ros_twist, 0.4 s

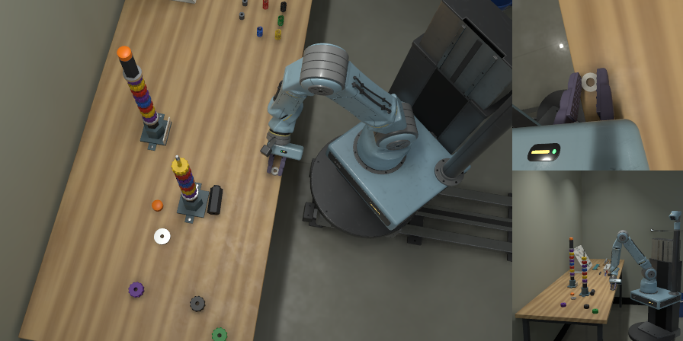R 387 -132 727, 57 47 -67, 62 -78 -1, 21. Base. Camera 760 268 2211, -21 -27 -94, -80 60 1

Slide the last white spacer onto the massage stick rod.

twist: {linear: {x: 0.015, y: -0.004, z: 0.063}, angular: {x: 0.00, y: 0.00, z: -0.02}}
gripper: {position: 0.012}
cmd_vel: {linear: {x: 0.000, y: 0.000}, angular: {z: 0.000}}
